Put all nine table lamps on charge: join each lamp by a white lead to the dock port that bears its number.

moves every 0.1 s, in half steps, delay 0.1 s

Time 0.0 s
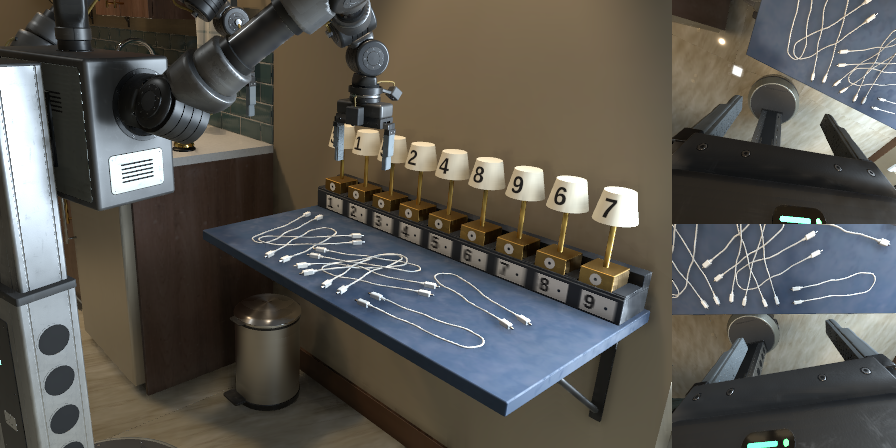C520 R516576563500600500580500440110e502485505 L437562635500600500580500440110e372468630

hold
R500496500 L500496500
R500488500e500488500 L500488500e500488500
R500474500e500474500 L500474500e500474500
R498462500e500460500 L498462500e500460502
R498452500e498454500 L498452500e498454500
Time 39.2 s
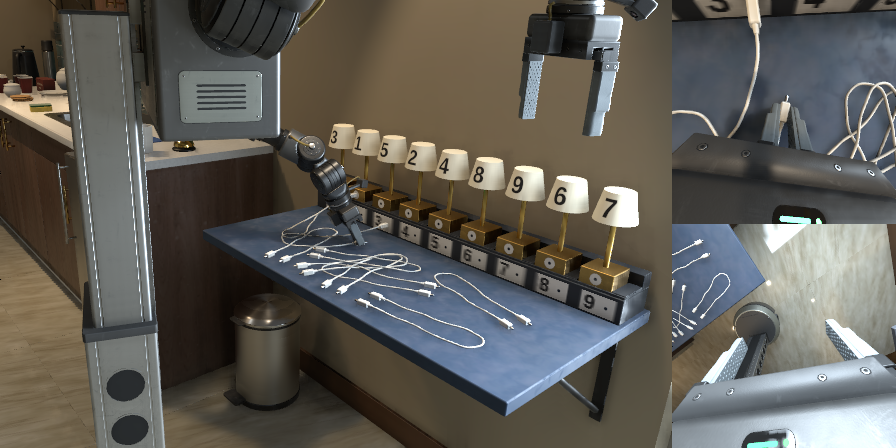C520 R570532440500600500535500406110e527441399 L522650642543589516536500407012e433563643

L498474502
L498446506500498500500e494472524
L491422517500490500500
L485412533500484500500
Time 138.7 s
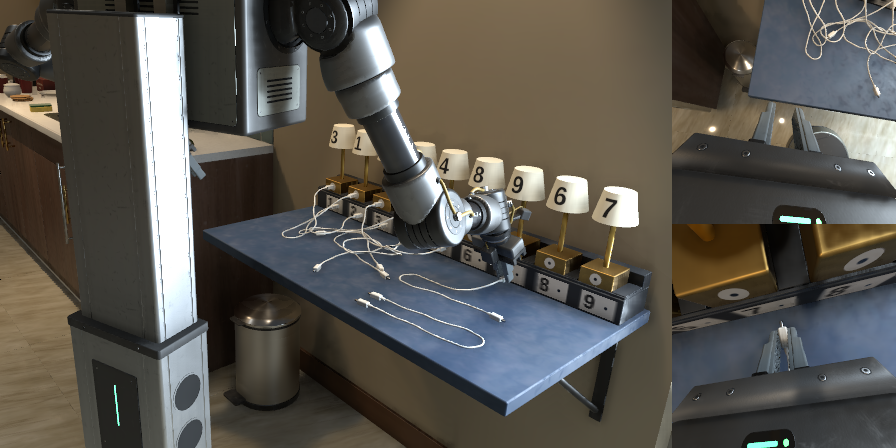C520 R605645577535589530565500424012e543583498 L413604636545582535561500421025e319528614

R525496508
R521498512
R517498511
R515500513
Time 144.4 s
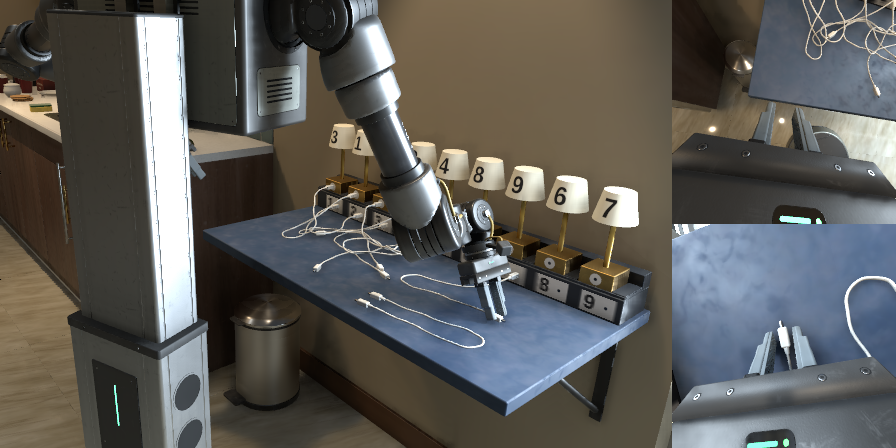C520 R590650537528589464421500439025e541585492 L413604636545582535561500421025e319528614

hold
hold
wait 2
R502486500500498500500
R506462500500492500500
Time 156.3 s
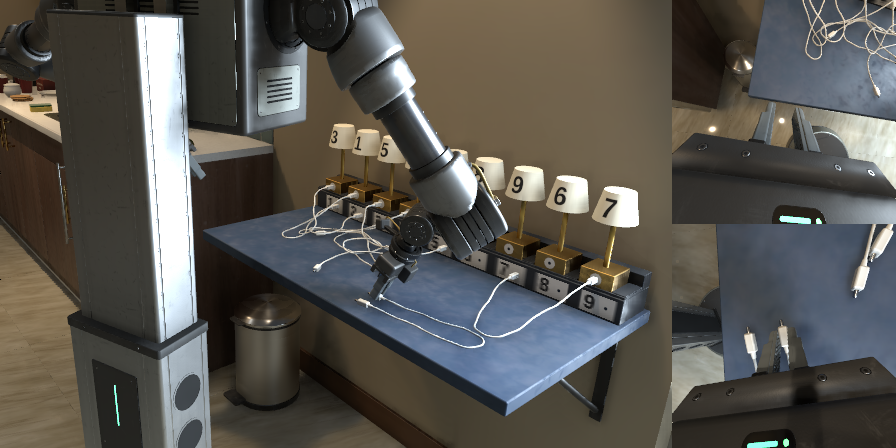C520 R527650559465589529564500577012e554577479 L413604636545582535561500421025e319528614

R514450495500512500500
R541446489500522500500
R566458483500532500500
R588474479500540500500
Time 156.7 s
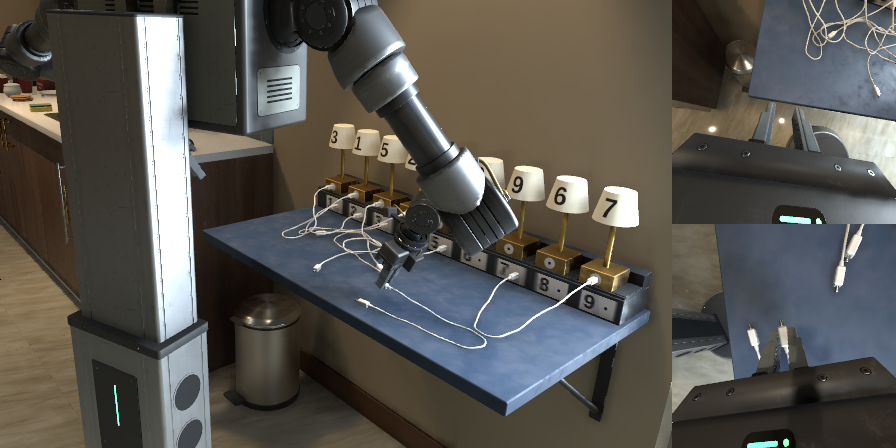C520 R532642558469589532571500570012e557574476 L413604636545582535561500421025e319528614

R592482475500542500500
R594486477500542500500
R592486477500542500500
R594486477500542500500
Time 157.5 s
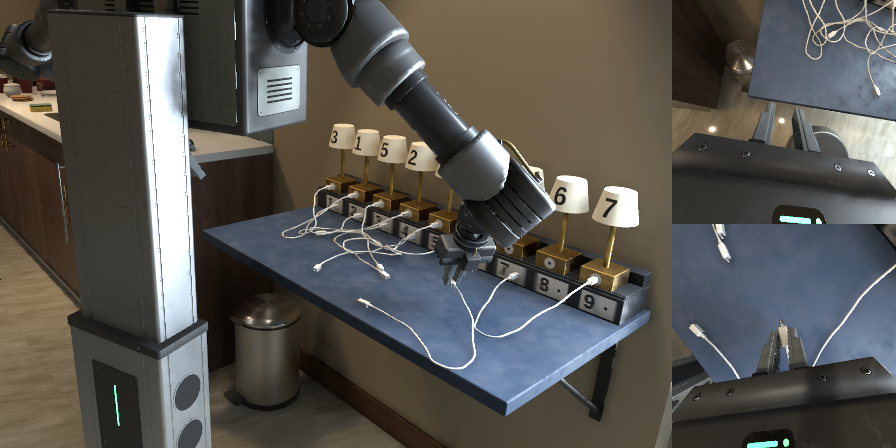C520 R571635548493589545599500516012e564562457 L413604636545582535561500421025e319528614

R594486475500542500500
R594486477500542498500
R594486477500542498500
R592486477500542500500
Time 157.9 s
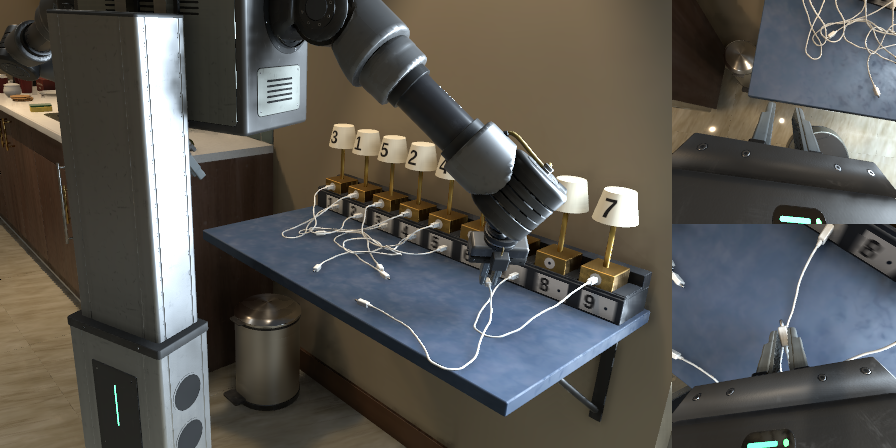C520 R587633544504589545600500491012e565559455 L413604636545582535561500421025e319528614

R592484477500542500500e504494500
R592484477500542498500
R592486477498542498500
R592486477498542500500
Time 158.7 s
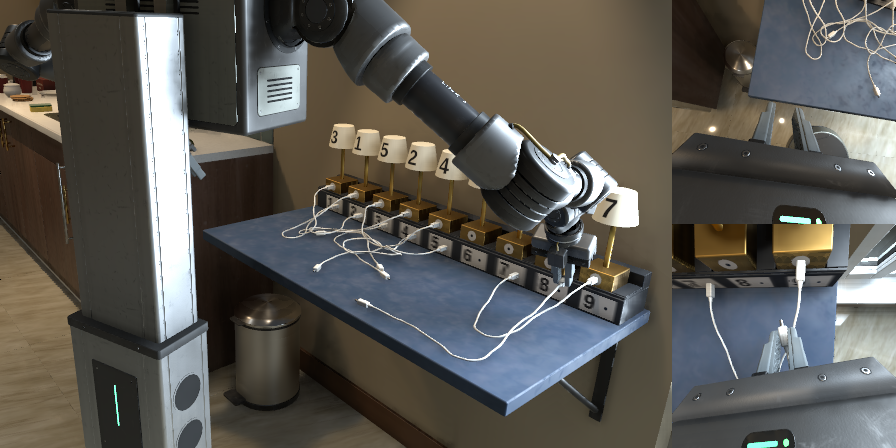C520 R624627535528589536578501438012e569556458 L413604636545582535561500421025e319528614

R597516494500534500500
R582548507498522500500
R555576516
R529586514
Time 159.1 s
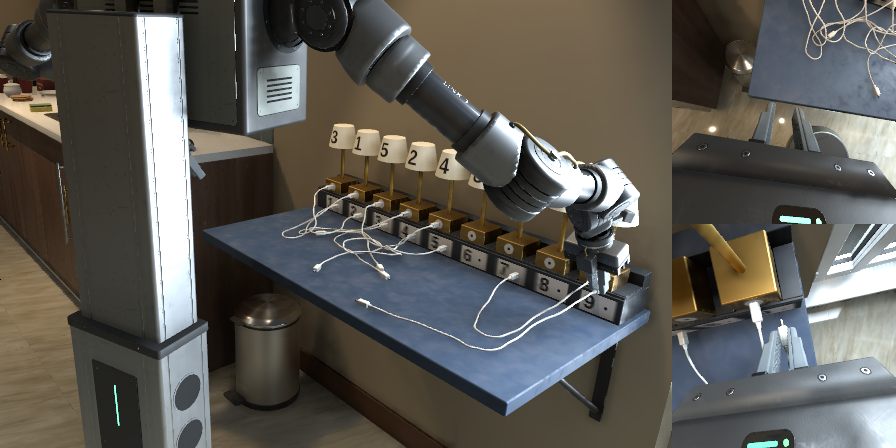C520 R641633534534589529565501424012e573557469 L413604636545582535561500421025e319528613

R509572507500500498500
R500544500
hold
R498502500
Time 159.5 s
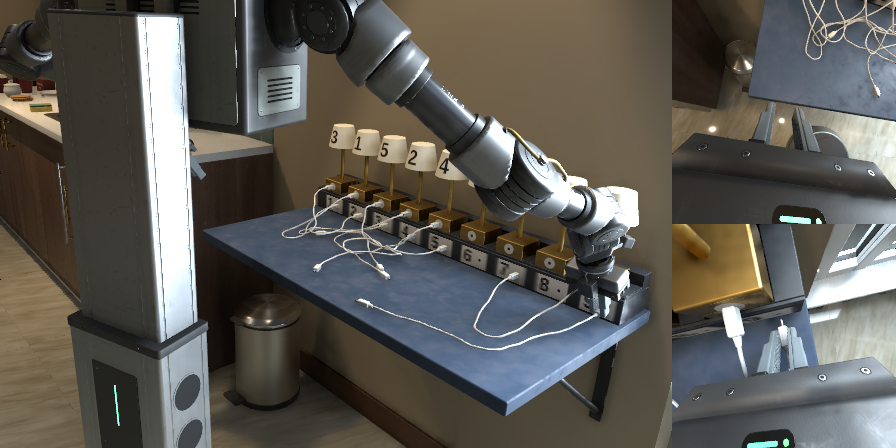C520 R643645535535589529564500424012e572560480 L413604636545582535561500421025e319528614

hold
hold
hold
R504498504
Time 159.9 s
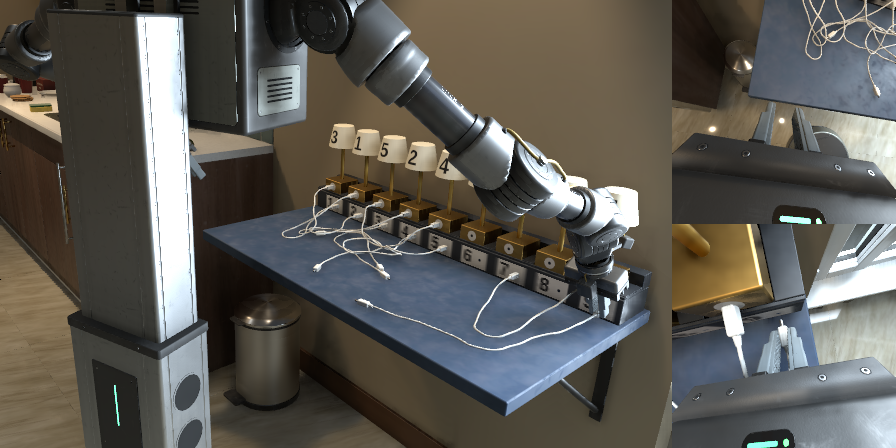C520 R643645535535589529565500424012e572560480 L413604636545582535561500421025e319528613

R506498506
R507498509
R507500509
R511500511
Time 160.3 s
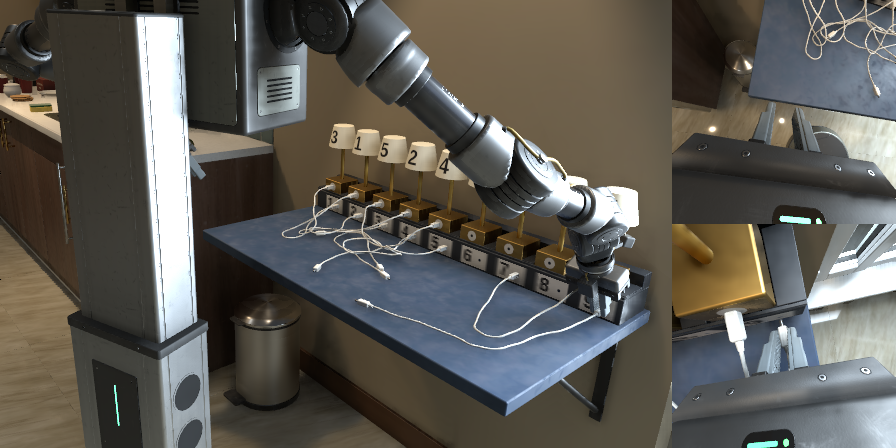C520 R644644536535589529565500424012e572560482 L413604636545582535561500421025e319528613

R515500513
R519502516
R521502518
R519504518
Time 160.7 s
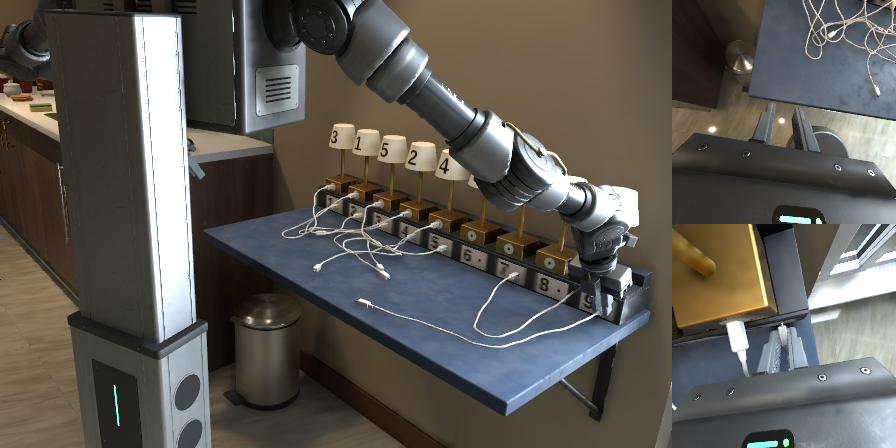C520 R646645538534590529565500424012e574558488 L413604636546582535561500421025e319528614

hold
hold
L504500502
hold
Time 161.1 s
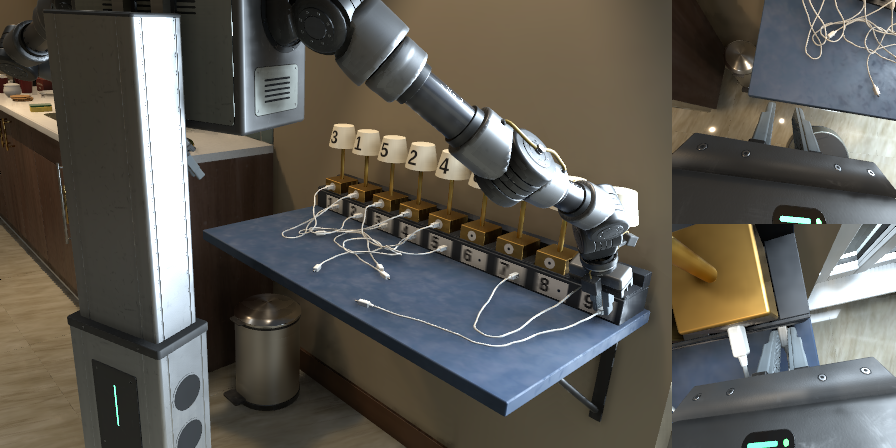C520 R647645538534590529565500424012e574558489 L413604636546582535561500421025e319528614

hold
R504502504
R496500500
R496500498
R496498498 L502500500
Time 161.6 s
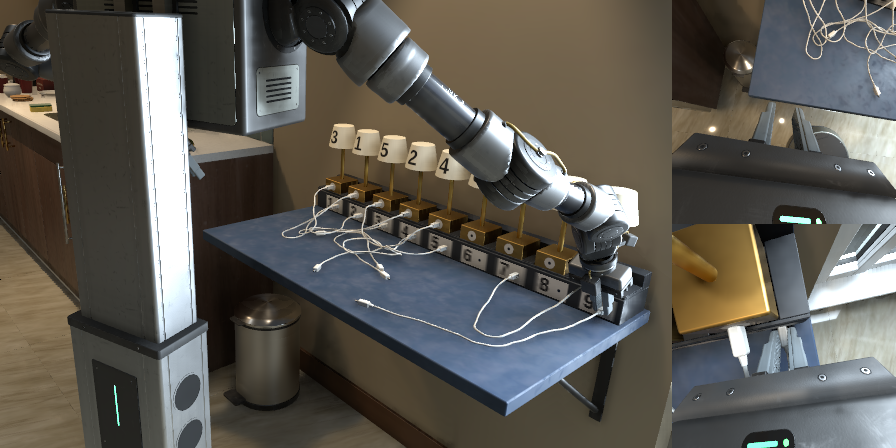C520 R647645538535589529564500424012e573559487 L413604636545582535561500421025e319528613

hold
hold
hold
hold
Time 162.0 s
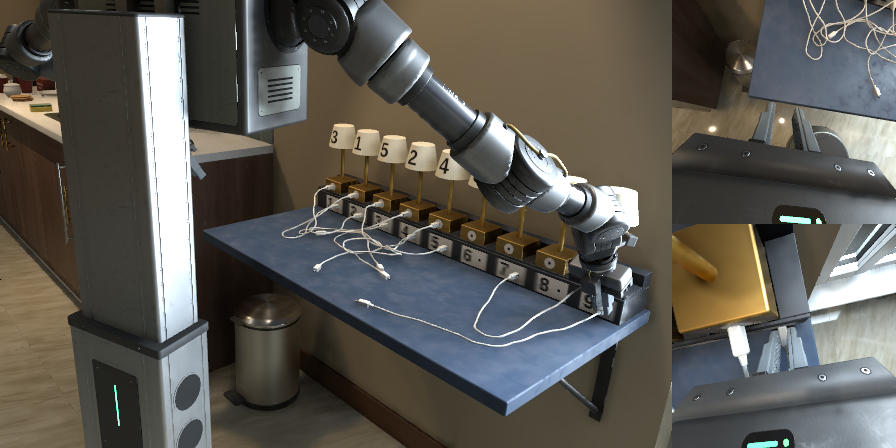C520 R647645538535589529564500424012e573559486 L414604637545582535561500421025e319528613

R496500500500500500513
hold
R498498500
hold
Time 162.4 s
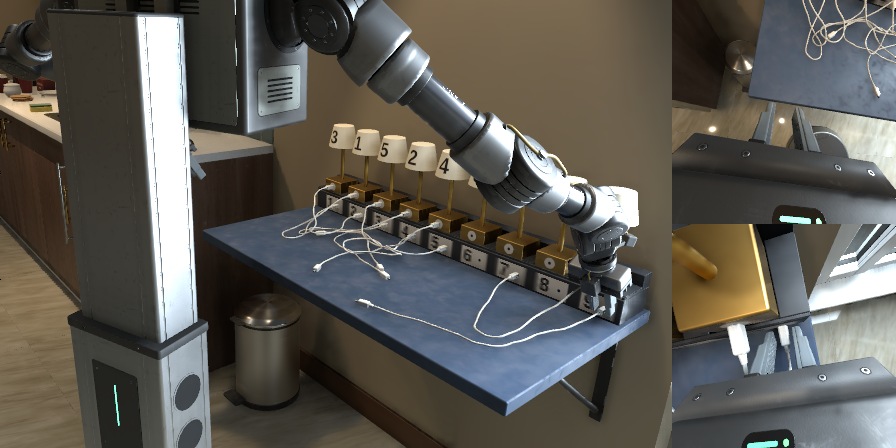C520 R646645538535589529564500424025e573559486 L414604636545582535561500421025e319528614

R500496498
R489480491
R477456484
R462432479
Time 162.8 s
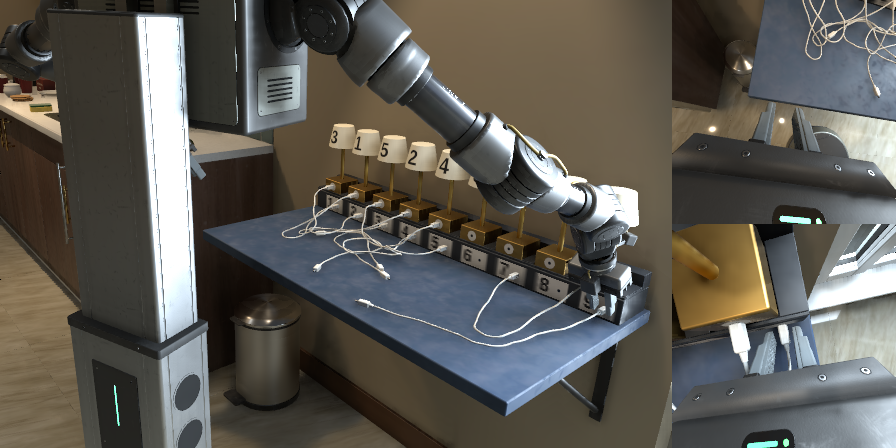C520 R645643538535589529564500423025e573559483 L414605637545582535561500421025e319528614

R448422476500496500500
R430430478500488500500
R415448487500478500500
R404476498500470502500
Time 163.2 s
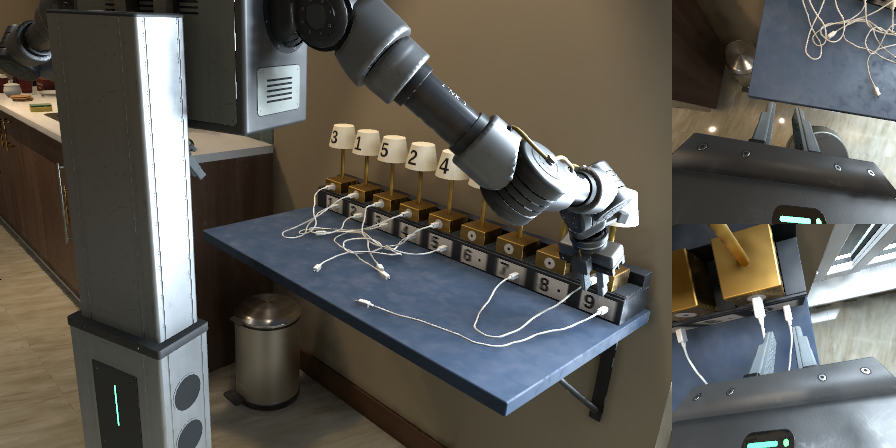C520 R633628533534589531568499427025e570557462 L414604636545582535561500421025e319528614

R405496506502464502500
R407508511502460502500
R407510511500456502500
R407512511500458500500
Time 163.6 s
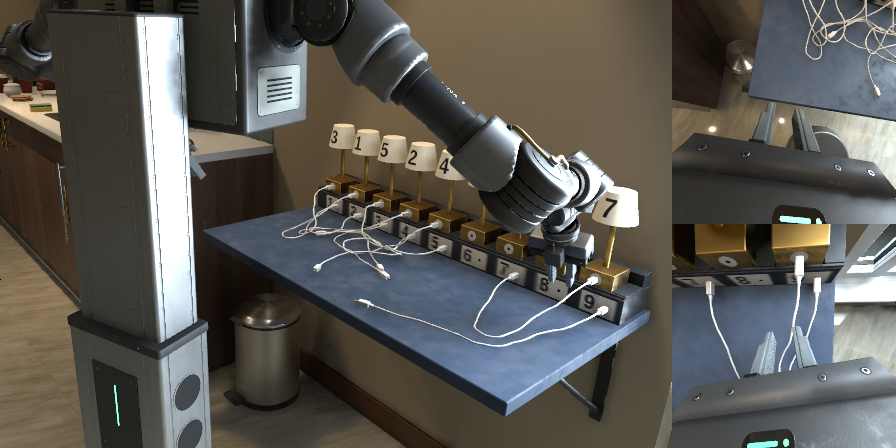C520 R615627534525589538584500445025e567556453 L414604636545582535561500421025e319528614

R407510511500458500500
R405512512500458502500
R407508513500458502500
R407512511500460502500
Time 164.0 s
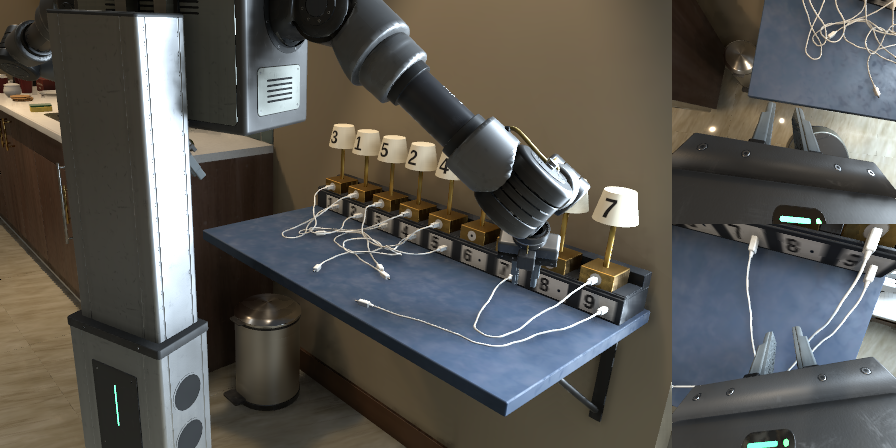C520 R599629536515589543595499468025e565556450 L414604636545582535561500421025e319528614

R409510511500460500500
R409510511502460500500
R407510511500458500500
R407510511500458502500
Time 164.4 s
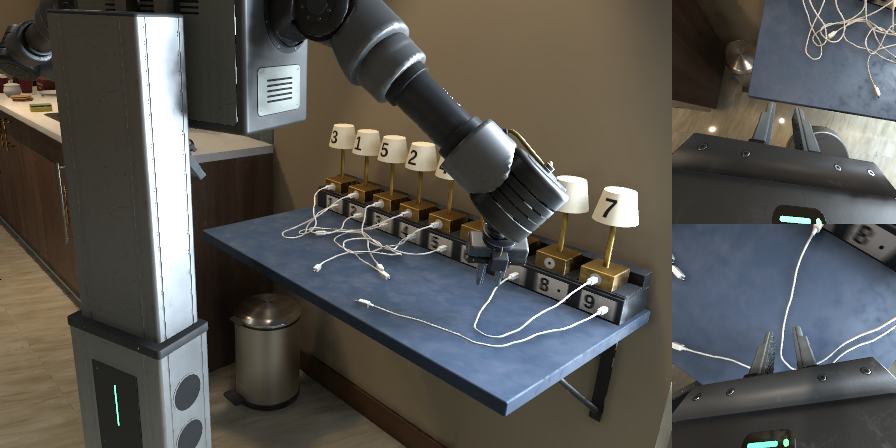C520 R581631539503589545600499495025e563557448 L414604636545582535561500421025e319528614

R409510511500458502500
R409510511500460502500
R407510511500460500500
R407508511500460500500
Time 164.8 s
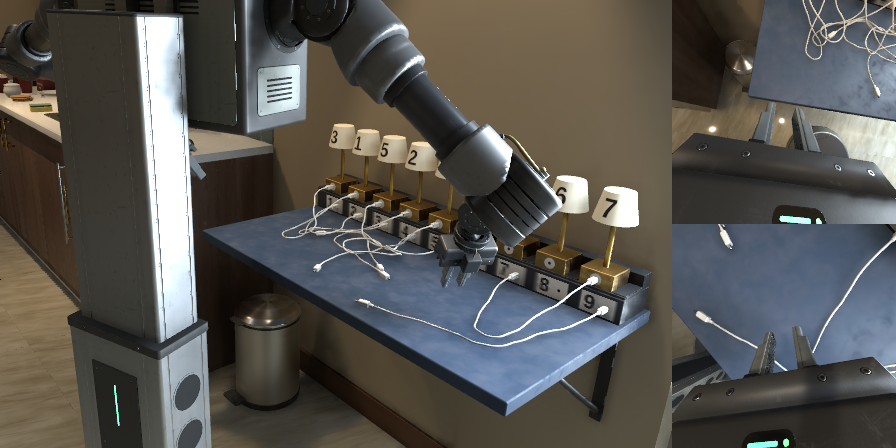C520 R560633541488589543597500526025e561561451 L414604636545582535561500421025e319528614

R407510511500458500500
R407510511500458500500
R407510513500460502500
R411510511500460502500
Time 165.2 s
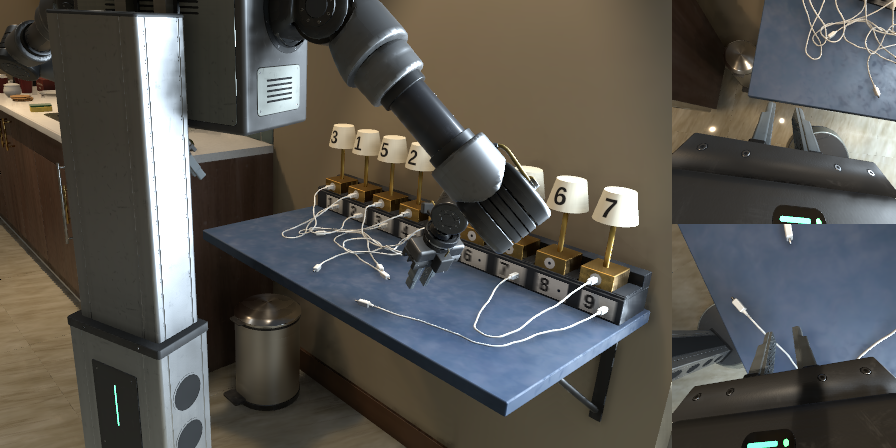C520 R544635543478589539587500549025e560564454 L414604636545582535561500421025e319528614

R413512511500462500500
R429518510500470500500
R445524512500480500500
R467520507500488502500
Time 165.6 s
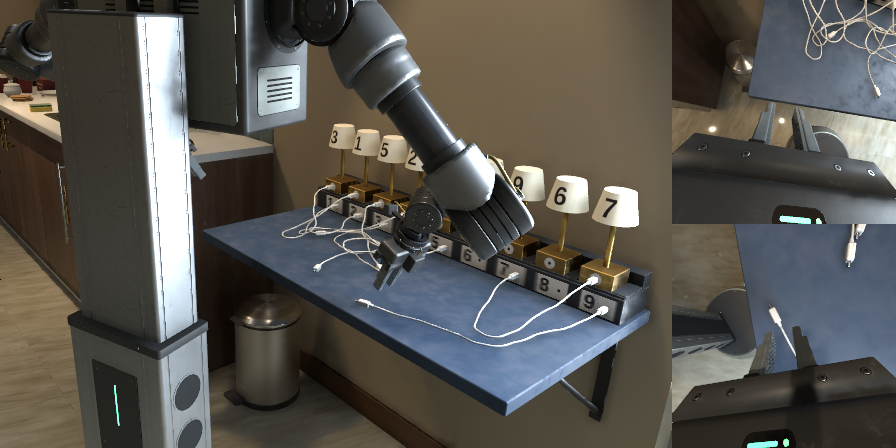C520 R528637545469589533572500569025e557570462 L414604636545582535561500421025e319528614

hold
R500502500500500500500
hold
hold
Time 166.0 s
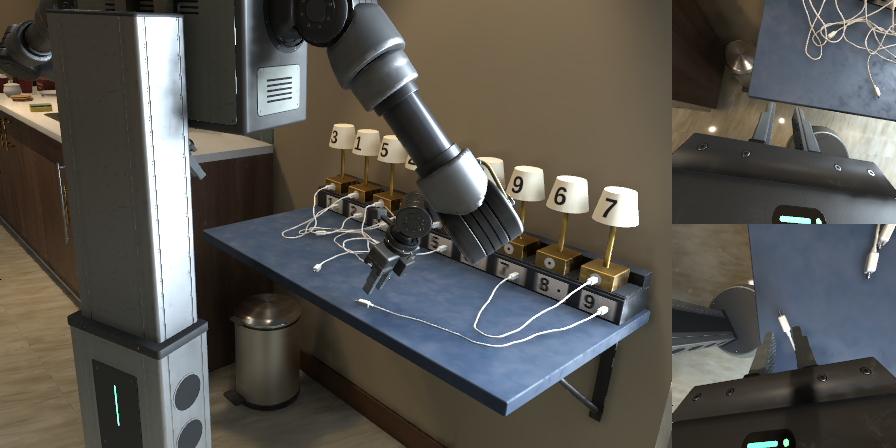C520 R524640546467589531569500573025e555572464 L414604636545582535561500421025e319528614

R498512506500488500500
R493526509500476500500
R487540515500472500500 L500500500
R483546515500476500500
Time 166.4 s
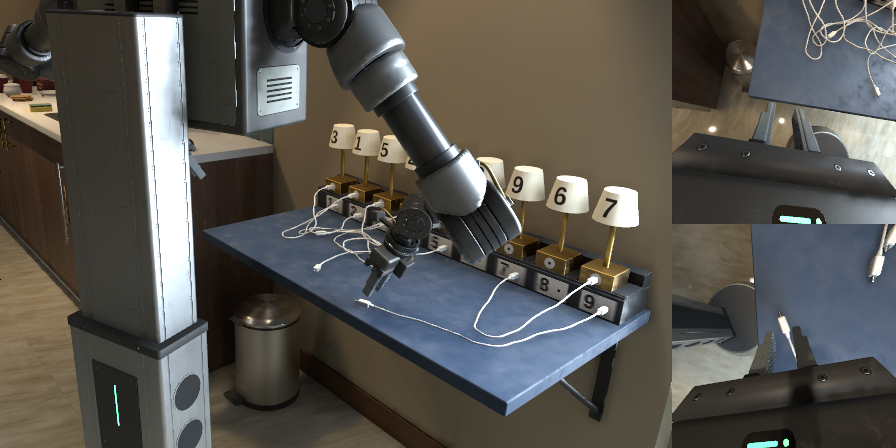C520 R523642547465589529563500577025e555573467 L413604636545582535561500421025e319528614

R485538511
R490524505
hold
R498504500500500500500
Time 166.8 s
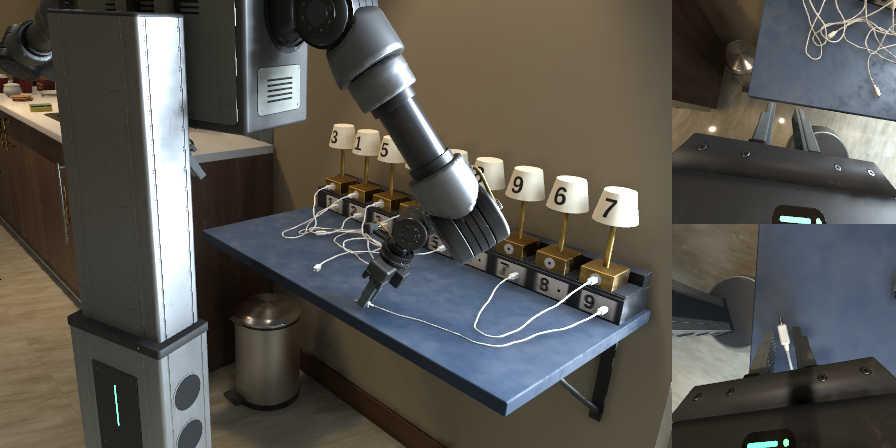C520 R520650549462589525555500584025e553576472 L414605636545582535561500421025e319528614

hold
R500500502500500500475
hold
hold
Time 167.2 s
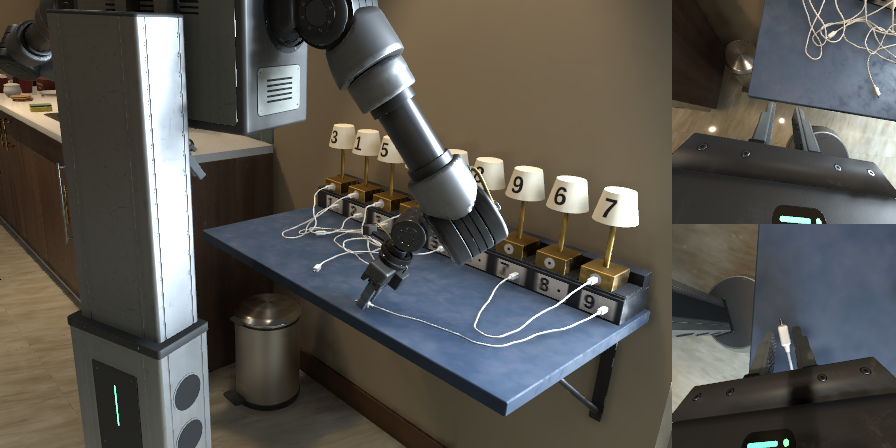C520 R520650549462589525555500584025e553576472 L414604636545582535561500421025e319528614

hold
hold
hold
R502486500500502500500
R506462502500506500500
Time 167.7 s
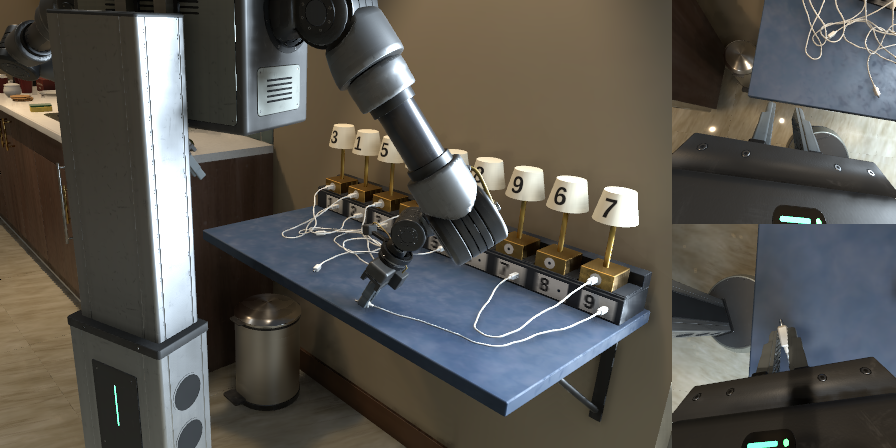C520 R520650549462589525555500584012e553576472 L414604636545582535561500421025e319528614

R519450508500516500500
R535458513500526500500
R549474520500534500500
R554486524500538500500
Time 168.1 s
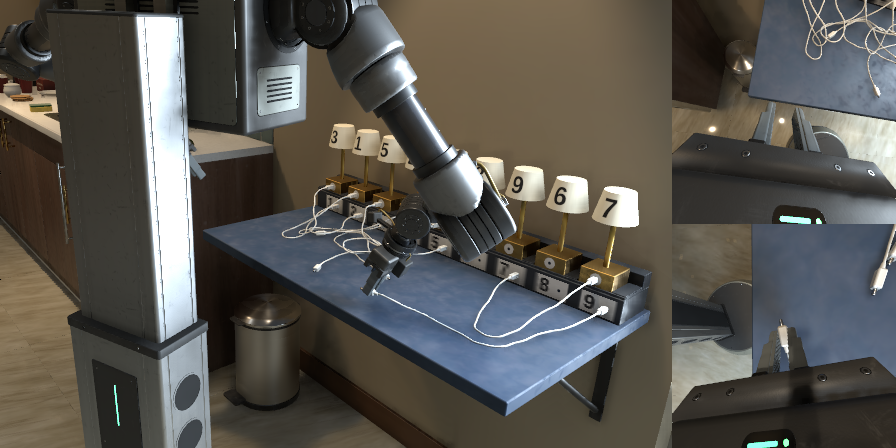C520 R525642551466589530565500576012e556574470 L413604636545582535561500421025e319528614

R558490525500540500500
R558492523500542500500
R558492525500542500500
R556492525500540500500
